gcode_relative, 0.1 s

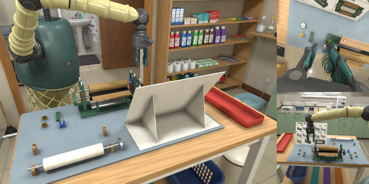R 786 76 1097, 2 0 -100, -49 -87 -1, 41. Base. Camera 1389 -724 1439, -54 70 -46, 79 61 0

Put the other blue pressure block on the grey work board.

G91 G1 X-6.4 Y-9.3 Z-5.2 A-0.1 B0.0 C0.0 S38.2
